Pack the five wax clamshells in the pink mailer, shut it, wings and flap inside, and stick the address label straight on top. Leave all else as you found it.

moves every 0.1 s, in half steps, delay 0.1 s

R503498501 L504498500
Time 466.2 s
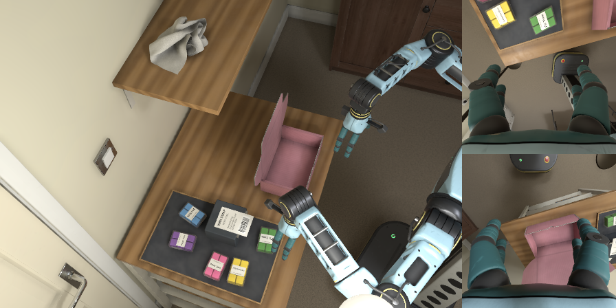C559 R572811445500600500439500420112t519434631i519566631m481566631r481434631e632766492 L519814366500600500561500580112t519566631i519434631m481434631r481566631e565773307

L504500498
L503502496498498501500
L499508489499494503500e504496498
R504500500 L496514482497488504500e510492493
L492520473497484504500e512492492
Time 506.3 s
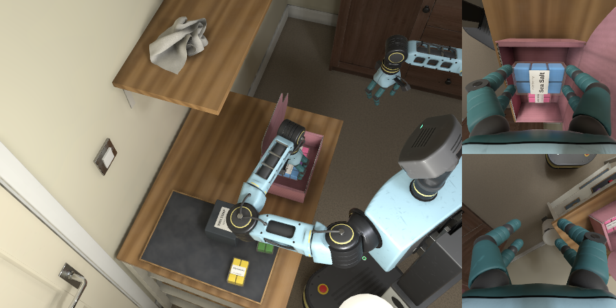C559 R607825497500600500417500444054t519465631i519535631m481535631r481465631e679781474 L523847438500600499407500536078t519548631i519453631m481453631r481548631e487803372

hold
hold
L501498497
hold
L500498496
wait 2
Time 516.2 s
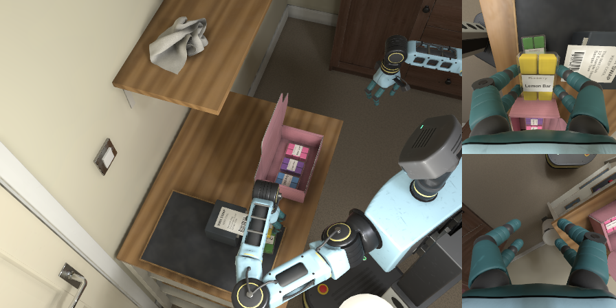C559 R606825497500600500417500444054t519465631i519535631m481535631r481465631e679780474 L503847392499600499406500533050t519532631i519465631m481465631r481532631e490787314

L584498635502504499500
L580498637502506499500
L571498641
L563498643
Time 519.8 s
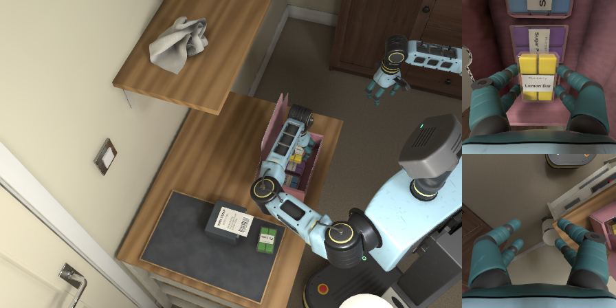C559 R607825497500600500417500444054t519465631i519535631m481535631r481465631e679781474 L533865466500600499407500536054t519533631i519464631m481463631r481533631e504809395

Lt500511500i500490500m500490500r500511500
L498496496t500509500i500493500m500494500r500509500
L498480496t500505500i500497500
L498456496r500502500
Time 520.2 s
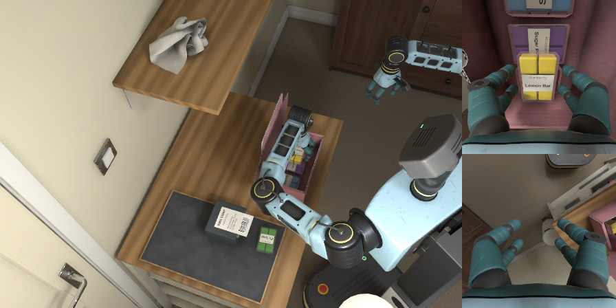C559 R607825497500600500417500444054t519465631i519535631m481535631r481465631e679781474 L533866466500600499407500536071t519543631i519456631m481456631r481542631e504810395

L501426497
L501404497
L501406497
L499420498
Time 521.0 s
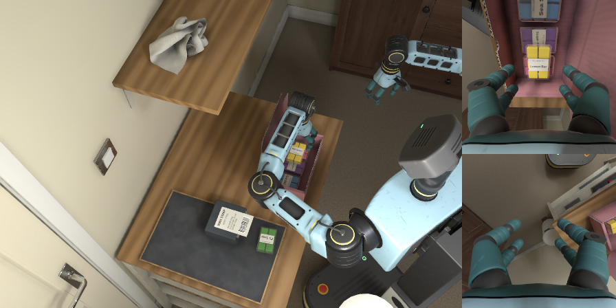C559 R607825497500600500417500444054t519465631i519535631m481535631r481465631e679781474 L533847466500600500407500536071t519543631i519456631m481456631r481543631e503802396

hold
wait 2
R498488496e498490501 L498490496e500488500
R498472496e498474501 L498472496e500472500
R498452496e498456501 L498452496e501454502
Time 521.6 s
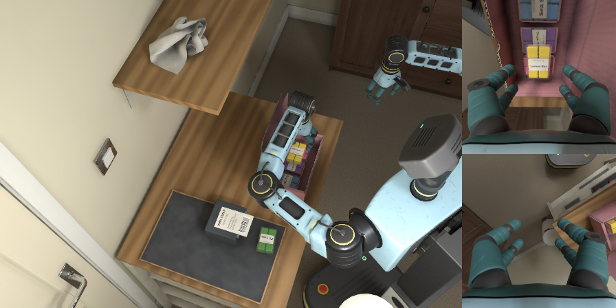C559 R607825497500600500417500444054t519465631i519535631m481535631r481465631e679780474 L533847466500600499407500536071t519543631i519456631m481456631r481543631e503802396

R500438496e498446501 L500438496e501442502
R501432497e498440501 L501432497e501438502
R501436497e498442501 L501438497e501440502
R499450498e498448501 L499452498e503448501
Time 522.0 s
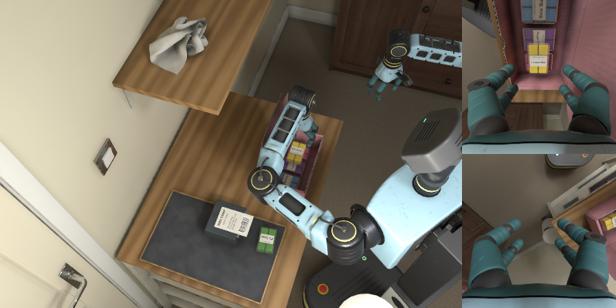C559 R606817497500600500417500444054t519465631i519535631m481535631r481465631e679773474 L533839466500600500407500536071t519543631i519456631m481456631r481543631e503794396

Re496462502
hold
hold
hold
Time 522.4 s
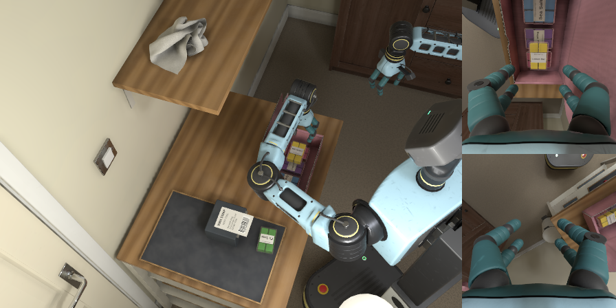C559 R607811497500600500417500444054t519465631i519535631m481535631r481465631e679766474 L533833466500600499407500536071t519543631i519456631m481456631r481543631e503788396

hold
hold
B500497504
B499490515
L501498497 B499482528
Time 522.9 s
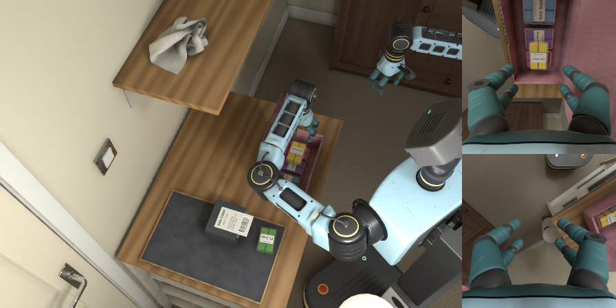C559 R606811497500600500417500444054t519465631i519535631m481535631r481465631e679766475 L533833466500600499406500535071t519543631i519456631m481456631r481543631e503788396

B499473541
B499465553
B498458563
B499454570
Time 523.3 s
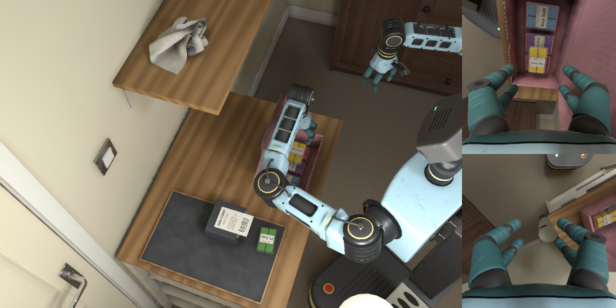C559 R600811501500600500424500435054t519465631i519535631m481535631r481465631e675766488 L531833462500600500403500525071t519543631i519456631m481456631r481543631e509788390

B499451575
B499449578
B499449578
B500451575
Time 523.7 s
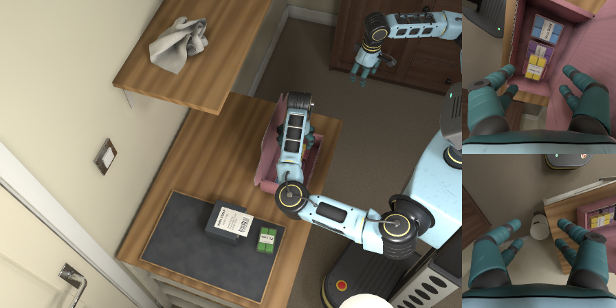C559 R589811508500600500439500420054t519465631i519535631m481535631r481465631e664766511 L529833455500600500400500503071t519543631i519456631m481456631r481543631e523788379

B500455569
B499460561
B498466552
B499473541
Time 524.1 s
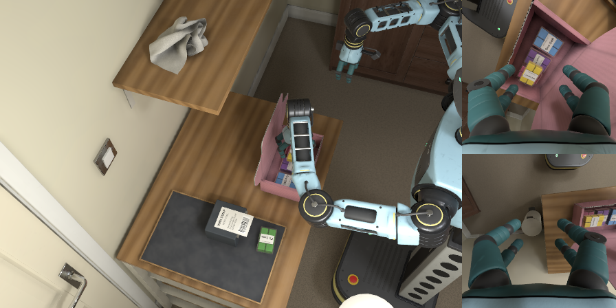C559 R576811513500600500457500410054t519465631i519535631m481535631r481465631e649766530 L528833448500600499401500483071t519543631i519456631m481456631r481543631e538788373

B499482528
B499491514
hold
hold
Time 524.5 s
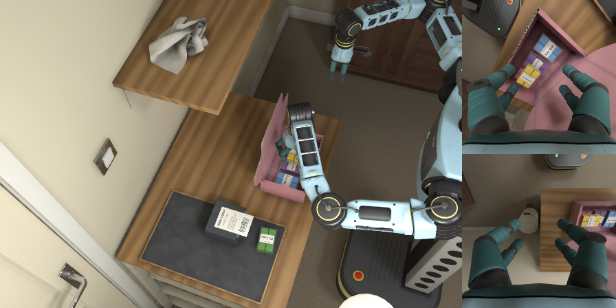C559 R570811513500600500465500406054t519465631i519535631m481535631r481465631e642766537 L528833445500600499403500474071t519543631i519456631m481456631r481543631e545788370

R503498496
hold
hold
hold
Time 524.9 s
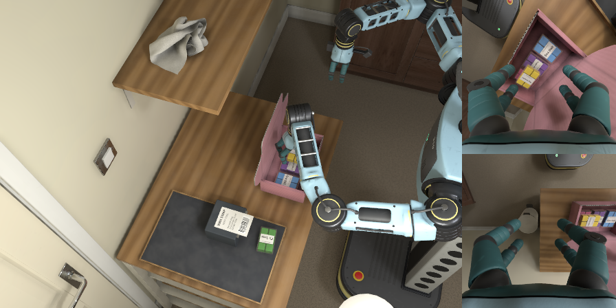C559 R570811513500600500465500406054t519465631i519535631m481535631r481465631e642766537 L528833445500600500403500474071t519543631i519456631m481456631r481543631e545788371

hold
hold
L498504487500494500500t500508500i500492500m500492500r500508500
L494508478500488500500t500518500i500483500m500483500r500518500
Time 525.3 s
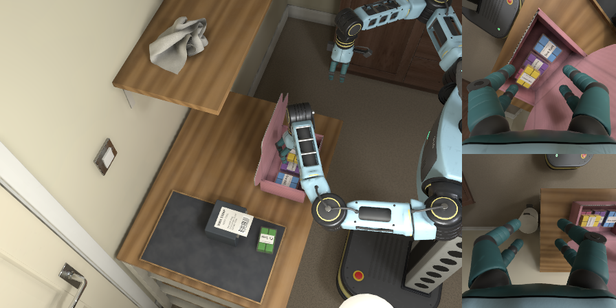C559 R570811513500600500465500406054t519465631i519535631m481535631r481465631e642766537 L528833445500600499403500474071t519543631i519456631m481456631r481543631e545788371

L486518460500478500500t500515500
L478526444500468500500t500509500
L472534427500460500500
L470538417500454500500
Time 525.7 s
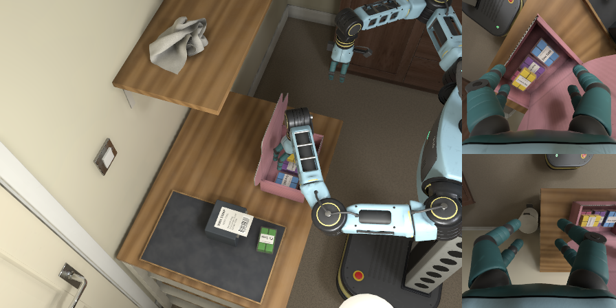C559 R570811513500600500465500406054t519465631i519535631m481535631r481465631e642766537 L527834442500600499405500468101t519559631i519442631m481442632r481559631e544789367

L468540413500450500500
L467542412500450500500
L465540412500448500500
L465540412500450500500
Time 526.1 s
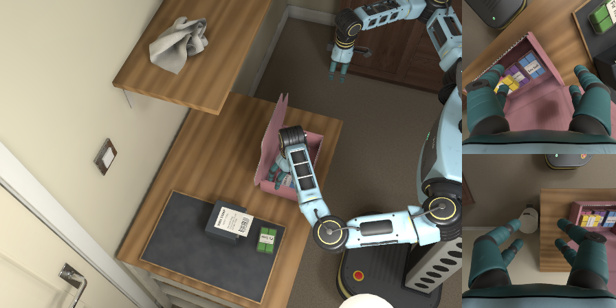C559 R570811513500600500465500406054t519465631i519535631m481535631r481465631e642766537 L522841428500600500418500443105t519561631i519439631m481440631r481561631e545792355

L463534412500450500500
L460528411500450500500
L457522410500448500500
L455518409500448500500
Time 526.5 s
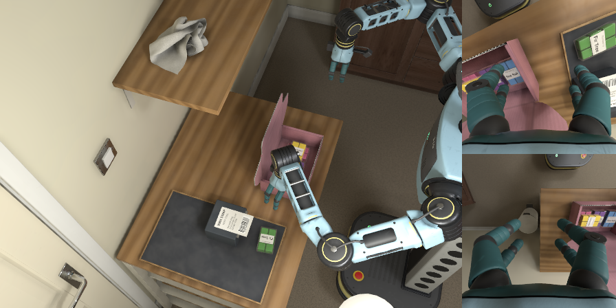C559 R570811513500600500465500406054t519465631i519535631m481535631r481465631e642766537 L516847415500600500436500423105t519561631i519439631m481439631r481561631e547794345

L455516409500448500500
L455516409500450500500
L454514411498456501500
L455514415498462501500
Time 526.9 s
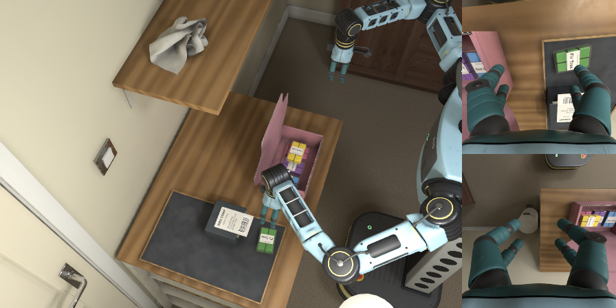C559 R570811513500600500465500406054t519465631i519535631m481535631r481465631e642766537 L510849403501600501456501410105t519561631i519439631m481439631r481561631e550794336

L463512427498472501500
L473508442
L482504462500490500500
hold
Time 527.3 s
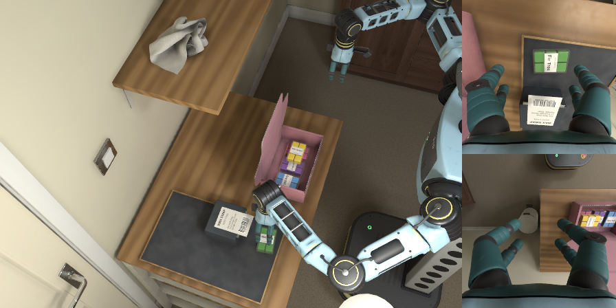C559 R570811513500600500465500406054t519465631i519535631m481535631r481465631e642766537 L502852389500600500475500403105t519561631i519439631m481439631r481561631e552794331

hold
hold
hold
hold
hold
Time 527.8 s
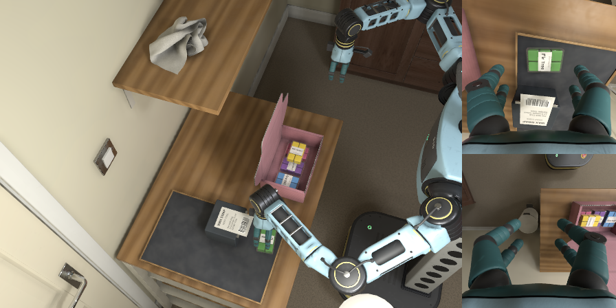C559 R570811513500600500465500406054t519465631i519535631m481535631r481465631e642766537 L501852387501600500477500403105t519561631i519439631m481439631r481561631e552794330

hold
L503498501
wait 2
L505510496
L506524488
L508548483
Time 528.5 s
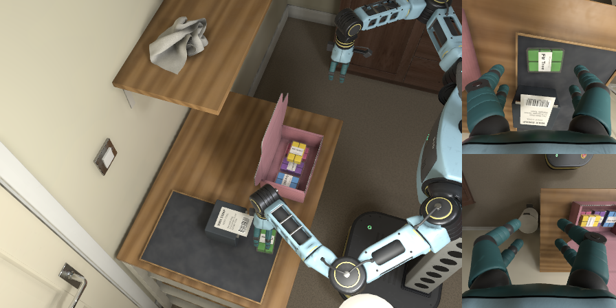C559 R570811513500600500465500406054t519465631i519535631m481535631r481465631e642766537 L501853387501600500477500403105t519561631i519439631m481439631r481561631e552794330

L508568481t500495500i500505500m500504500r500495500
L508580483
L506582488t500495500i500505500m500504500r500495500
L504568494t500495500i500505500m500504500r500495500
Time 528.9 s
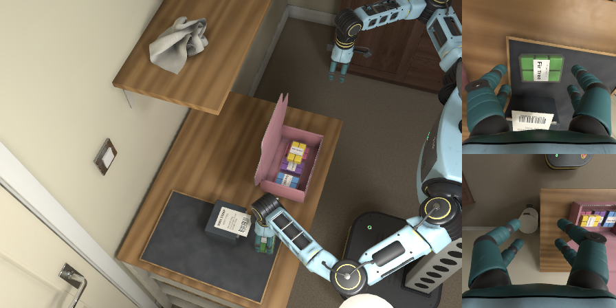C559 R570811513500600500465500406054t519465631i519535631m481535631r481465631e642766537 L502863385501600500477500403097t519556631i519444631m481443632r481557631e554796329

L503552496t500495500i500505500m500504500r500495500
L502532499t500495500i500505500r500495500
Lt500495500i500505500m500504500r500495500
Lt500495500i500505500r500495500
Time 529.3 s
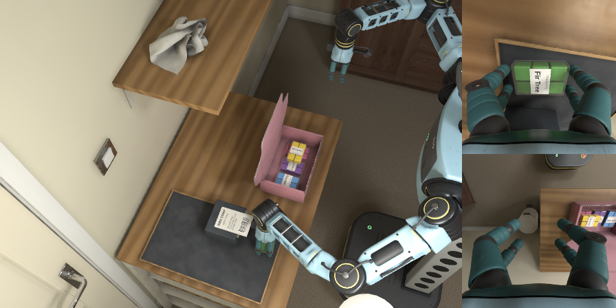C559 R570811513500600500465500406054t519465631i519535631m481535631r481465631e642766537 L502871384501600500477500403086t519551631i519449631m481447632r481551631e554800330

L502502499t500495500i500505500m500504500r500495500
Lt500501500i500500501m500504500r500495500
Lt500501500i500499500r500501500
Lt500499500i500501500m500499500r500499500
Lt500493500i500510500m500507500r500491500
Lt500488500i500518500m500516500r500482500
Lt500485499i500524499m500523499r500476499
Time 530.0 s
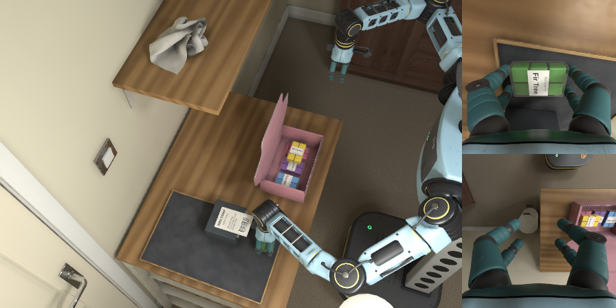C559 R570811513500600500465500406054t519465631i519535631m481535631r481465631e642766537 L502872384501600500477500403079t519547631i519451631m481452631r481547631e554800330

Lt500485500
Lt500486500r500478499
L504498498
R500500500503496501500 L509492496
R498500501504490505500 L515482495
R494502501509480509500 L521458492501504502500
R491504500513472514500 L523436492501510502500
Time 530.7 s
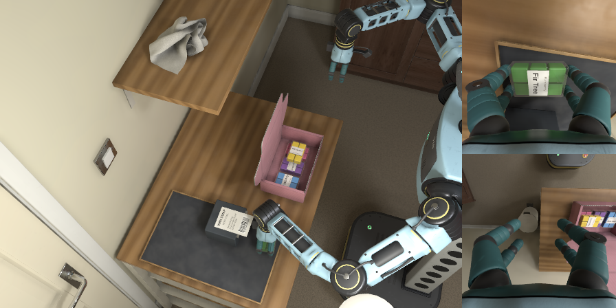C559 R570811513499600501468501405054t519465631i519535631m481535631r481465631e642766537 L503870384500600500477500403078t519546631i519452631m481452631r481546631e555800329

R487506502519464517500 L518416491500520500500
R485506501520460519500 L511408495500530500500
R483506501523458520500 L504408500499540498500
R481506502523458520500 L498416505499546498500
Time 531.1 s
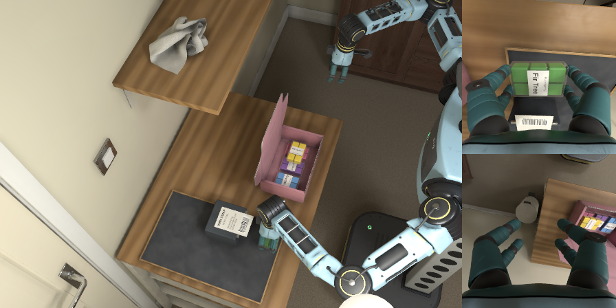C559 R567812513490599509485508401054t519465631i519535631m481535631r481465631e643767537 L506858383499600501467500406078t519546631i519452631m481452631r481546631e556796325

R482508504523458520500 L487432515499550498500
R482508504523456520500 L474448525500552500500
R484508503521456521500 L461468539500552500500
R484508503521456521500 L454482548500552500500
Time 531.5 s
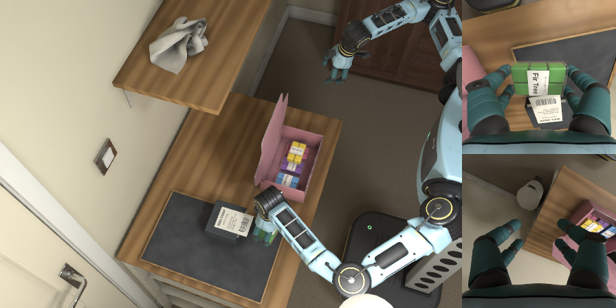C559 R564813514478596517504518402054t519465631i519535631m481535631r481465631e645768538 L504849385500600500447500415078t519546631i519452631m481452631r481546631e554792326

R482506504521458521500 L461492554500552500500
R482506504523458520500 L477496555501552502500
R484508503523456520500 L504498556499552503500
R484508503523456520500 L528498555499552503500
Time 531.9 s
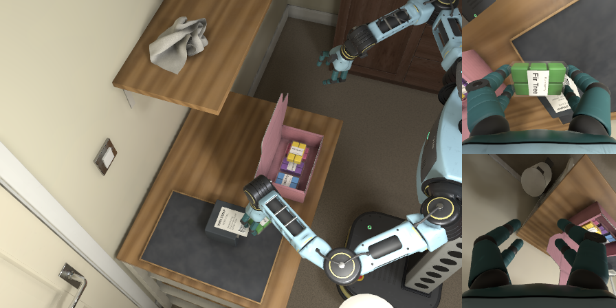C559 R560814515462590521525532409054t519465631i519535631m481535631r481465631e649769538 L497847393501600500423501436078t519546631i519452631m481452631r481546631e549792335

R484506503523456520500 L550498554501552502500
R484506503521456521500 L560498556501552502500
R484506503521458521500 L564498556501552502500
R482508504521458521500 L566498555500552500500
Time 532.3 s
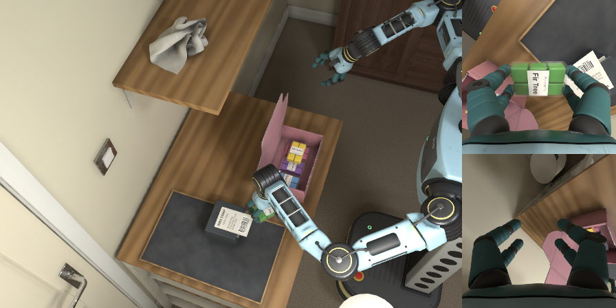C559 R557816516448583521541546421054t519465631i519535631m481535631r481465631e654771538 L504847402500600500409500460078t519546631i519452631m481452631r481546631e548792339

R482508504523458520500 L566498555500552500500
R483508506523456520500 L564498556500552500500
R483508506523456520500 L558498561502552499500
R482508504521456521500 L550498565501554497500
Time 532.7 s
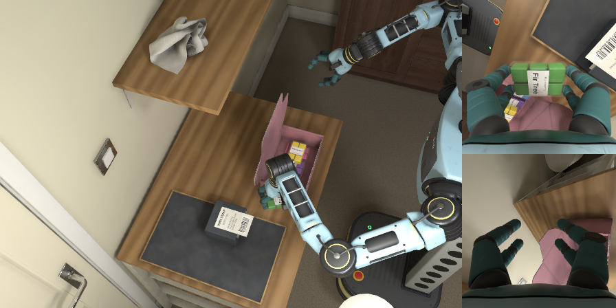C559 R554817517436575516552559438054t519465631i519535631m481535631r481465631e659773538 L513847411499600500401499486078t519546631i519452631m481452631r481546631e548793341

R483508506521456521500 L540498572499554498500
R483508506521456521500 L532498578500552500500
R483508506521458521500 L526498583500550500500
R483506506523458520500 L526498587500546500500
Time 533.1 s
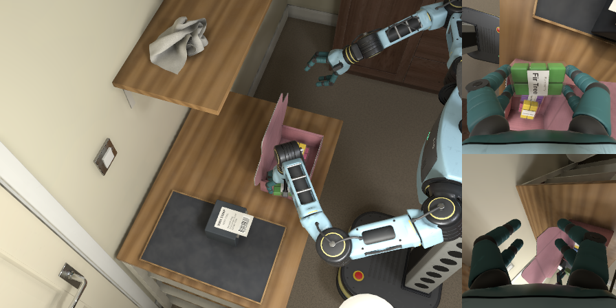C559 R550818518425566508558570459054t519465631i519535631m481535631r481465631e664774537 L519847422500600500401500515078t519546631i519452631m481452631r481546631e546794349

R483506506521460521500 L527498594502538499500
R485506505520462519500 L528498597503526501500
R487504502517468516500 L526498587503516501500
R490502502512478512500 L522498569
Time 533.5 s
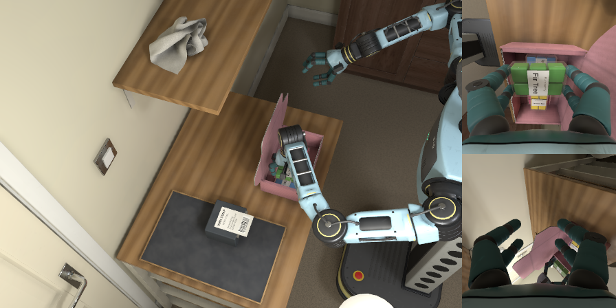C559 R547819518418558498557580479054t519465631i519535631m481535631r481465631e666775537 L523847437501600500406501534078t519546631i519452631m481452631r481546631e545793362

L513498542
R499500498504494503500
R500498496 L503498505
hold
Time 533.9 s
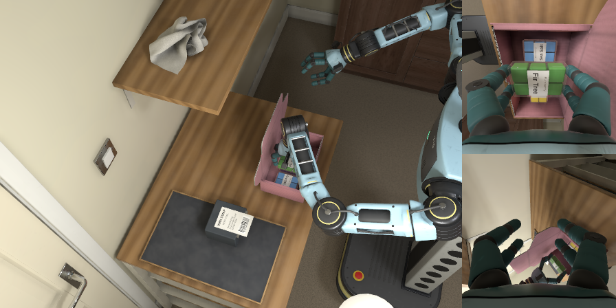C559 R546820519416555494555583487054t519465631i519535631m481535631r481465631e666775537 L525847444500600500407500536078t519546631i519452631m481452631r481546631e546793370

hold
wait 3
R502498495
R501498493 L500498496
hold
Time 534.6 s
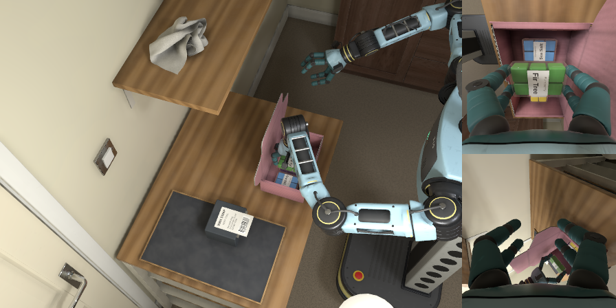C559 R546820519416555494555583487054t519465631i519535631m481535631r481465631e666775537 L525847444500600500407500536078t519546631i519452631m481452631r481546631e546793370

hold
hold
hold
L503510496
L503524496
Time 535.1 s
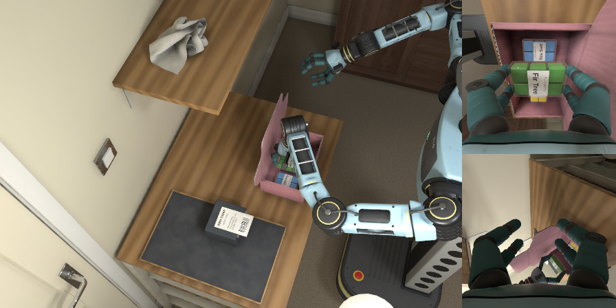C559 R546820518416555494555583487054t519465631i519535631m481535631r481465631e666775537 L525847444500600500407500536078t519546631i519452631m481452631r481546631e546793370

L502548495498500501500
L502568495
L501578493
L500578496t500490500i500518500m500516500r500484500
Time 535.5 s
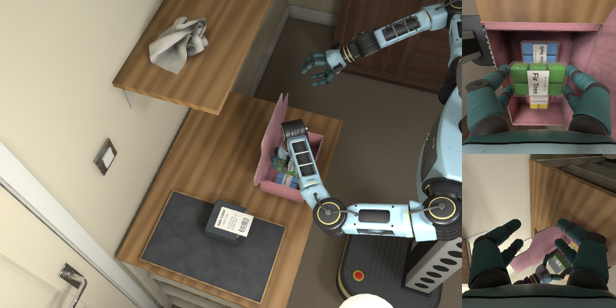C559 R546820518416555494555583487054t519465631i519535631m481535631r481465631e666775537 L525854444500600500407500536078t519546631i519452631m481452631r481546631e547795370

L500566496t500497500i500506500m500505500r500495500
L500548496t500501500i500499500m500499500r500501500
L500530496t500503500i500497500m500497500r500503500
L503516496t500505500i500495500m500495500r500505500
